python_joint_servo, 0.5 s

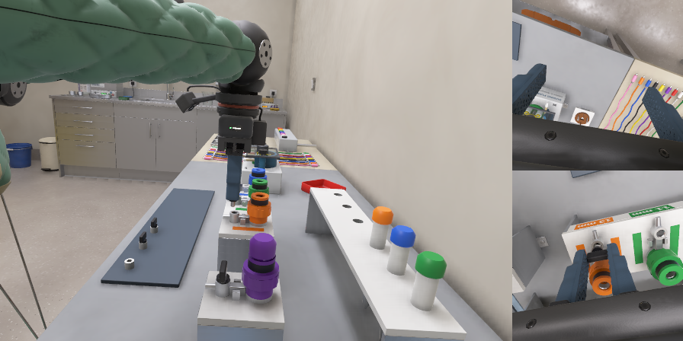R joints 101 56 -95 108 -83 92 -121, 740 -302 171, -1 0 -100, 12 99 0, 23. L joints -8 118 27 121 -57 89 -140, 557 417 366, 0 0 -100, 0 100 0, 110. Torso joints 571. Base. Camera 701 -782 335, 15 95 -26, 99 -13 7
right.servo_j([1.759, 0.984, -1.649, 1.891, -1.450, 1.612, -2.112])
right.gripper.move(0.023)
left.servo_j([-0.146, 2.067, 0.473, 2.110, -1.003, 1.553, -2.450])
left.gripper.move(0.110)
torso.move(0.571)
base.move(0.000, 0.000, 0.000)

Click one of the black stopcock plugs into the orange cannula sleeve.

right.servo_j([1.753, 0.981, -1.651, 1.883, -1.459, 1.606, -2.109])
right.gripper.move(0.000)
